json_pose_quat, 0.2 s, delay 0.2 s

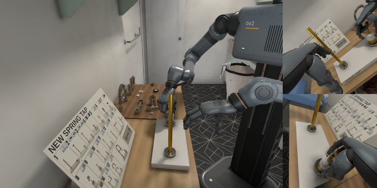R 484 -204 93, -4 17 -99, 99 13 -2, 32, tips 16 13 124, 26 79 125, 6 44 73, -13 41 65. L 541 46 185, 19 -18 -97, -68 69 -26, 96, tips 17 13 122, 29 -106 123, 6 -107 125, -18 -107 121. Base. Camera 983 374 570, -46 -78 -42, -85 53 -6
{"right": {"position": [0.484, -0.204, 0.093], "rotation": [0.071, -0.658, -0.748, -0.048], "gripper": 0.032, "thumb": [0.016, 0.013, 0.124], "index": [0.026, 0.079, 0.125], "middle": [0.006, 0.044, 0.073], "ring": [-0.013, 0.041, 0.065]}, "left": {"position": [0.541, 0.046, 0.185], "rotation": [0.052, -0.378, 0.916, -0.121], "gripper": 0.096, "thumb": [0.017, 0.013, 0.122], "index": [0.029, -0.106, 0.123], "middle": [0.006, -0.107, 0.125], "ring": [-0.018, -0.107, 0.121]}, "base": [0.000, 0.000, 0.000]}

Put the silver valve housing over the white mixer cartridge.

{"right": {"position": [0.484, -0.212, 0.106], "rotation": [0.071, -0.662, -0.745, -0.048], "gripper": 0.031, "thumb": [0.017, 0.012, 0.124], "index": [0.027, 0.080, 0.125], "middle": [0.006, 0.043, 0.075], "ring": [-0.013, 0.041, 0.066]}}
